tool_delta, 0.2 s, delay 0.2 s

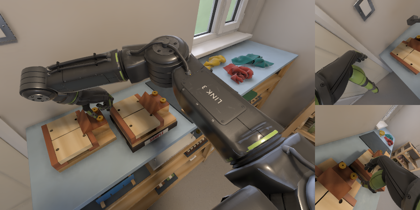R -208 380 369, 3 100 4, 63 -5 78, 34, tips 16 23 125, 24 71 125, 6 72 125, -9 40 66, -21 39 59. L -498 200 177, 1 100 0, 45 0 -89, 96, tips 15 12 123, 21 -106 124, 4 -106 125, -13 -107 122, -28 -104 102. Base. Camera 518, 0 69 73, 100 0 0

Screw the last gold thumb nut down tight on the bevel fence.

R506500494501502442500t500500500i500500500m500500500r500500500l500500500 L500500500500500500500t500499500 B500500500
